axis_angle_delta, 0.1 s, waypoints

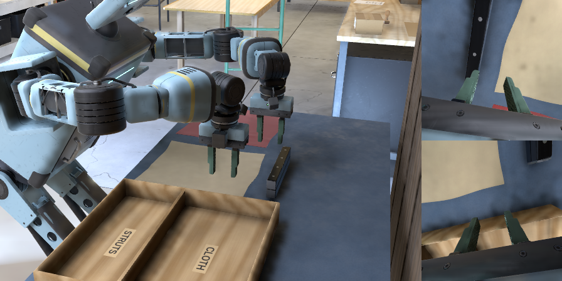R 535 -184 896, 0 0 -100, 100 0 0, 44. L 602 53 893, 1 0 -100, -100 -1 -1, 45. Base. Camera 862 -1329 1497, -27 87 -40, 95 30 1

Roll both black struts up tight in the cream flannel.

right position: 0.4 5.4 -2.0; rotation: 0.12 -0.40 0.91 0.5
left position: -4.1 2.9 -1.0; rotation: -0.37 0.25 0.89 0.7
base: 0.1 0.0 0.0
